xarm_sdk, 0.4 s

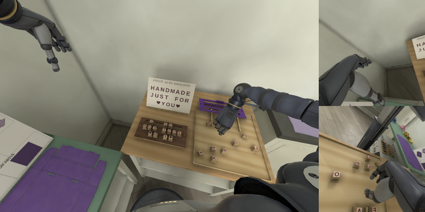R 368 -407 85, 1 0 -100, -67 74 0, 17, tips 15 24 124, 15 69 125, 7 44 74, -10 40 66, -21 39 59. L 537 202 475, 0 0 -100, -100 0 0, 96, tips 15 12 123, 21 -106 124, 4 -106 125, -13 -107 122, -28 -104 102. Base. Camera 125 -17 665, 63 -13 -77, -21 -98 0
right.set_servo_cartesian([367.5, -406.6, 84.9, -179.8, 0.3, -137.9])
right.set_gripper_position(151)
right.move_thumb(15.1, 24.2, 124.0)
right.move_index(15.5, 69.1, 125.2)
right.move_middle(6.6, 43.6, 74.1)
right.move_ring(-9.8, 39.9, 66.1)
right.move_little(-21.4, 39.2, 59.1)
left.set_servo_cartesian([536.6, 202.0, 474.6, 180.0, 0.0, -90.0])
left.set_gripper_position(850)
left.move_thumb(15.1, 12.0, 123.1)
left.move_index(21.1, -105.7, 124.2)
left.move_middle(4.0, -106.2, 125.3)
left.move_ring(-12.5, -106.9, 121.5)
left.move_little(-28.1, -104.4, 102.2)
base.move(0.0, 0.0, 0.0)

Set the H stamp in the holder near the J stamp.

right.set_servo_cartesian([336.6, -516.9, 73.5, -179.9, -0.2, -147.2])
right.set_gripper_position(153)
right.move_thumb(14.9, 24.1, 124.0)
right.move_index(15.3, 69.0, 125.2)
right.move_middle(6.6, 43.7, 74.3)
right.move_ring(-9.9, 39.8, 66.1)
right.move_little(-21.4, 38.8, 59.4)
left.set_servo_cartesian([536.8, 202.5, 474.4, 180.0, 0.0, -90.0])
